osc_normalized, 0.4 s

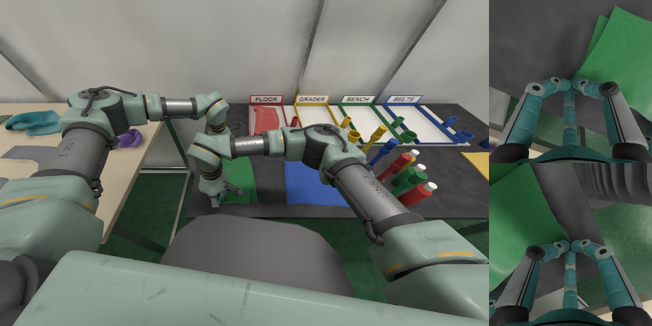R 338 142 843, -8 -1 -100, -62 78 5, 4, tips 0 -10 147, 8 5 146, -9 5 147. L 560 175 844, 8 1 -100, -36 -93 -4, 2, tips 0 11 145, 6 -4 143, -5 -6 142. Base. Head 8 52. Camera 101 13 1381, 61 9 -79, 14 -99 0

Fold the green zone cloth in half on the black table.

[-0.006, -0.007, 0.037, 0.000, 0.000, 0.000, 0.69, 0.000, -0.053, 0.001, 0.042, 0.022, 0.000, -0.042, 0.026, 0.001, 0.008, -0.001, 0.003, 0.000, 0.000, 0.000, 0.67, 0.000, 0.130, 0.047, 0.147, -0.087, 0.072, -0.146, -0.078, 0.066, 0.000, 0.000, 0.000, 0.000, 0.000]
